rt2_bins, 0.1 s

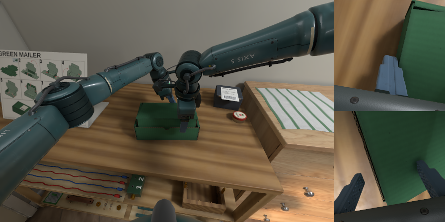R 479 -63 97, 22 0 -98, 98 -3 22, 83. L 624 -40 63, 8 -38 -92, -99 3 -10, 0. Base. Head -1 39. Camera 115 -1 422, 78 -1 -62, -2 -100 0

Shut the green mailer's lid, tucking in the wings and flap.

0 127 128 122 128 136 128 54 128 128 128 128 128 128 254 128 128 128 128 128
